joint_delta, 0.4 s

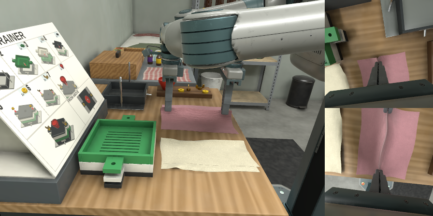R joints 77 18 -97 135 72 -90 120, 351 4 41, 0 0 -100, -5 -100 0, 2. L joints 83 12 -96 96 82 -85 83, 558 -3 43, 1 0 -100, -4 -100 0, 2. Torso joints 684. Base. Camera 583 792 406, 0 -91 -42, -100 -1 3

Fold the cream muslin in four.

R572488573520617478516498 L556512543521565453508499 T501 B500500500
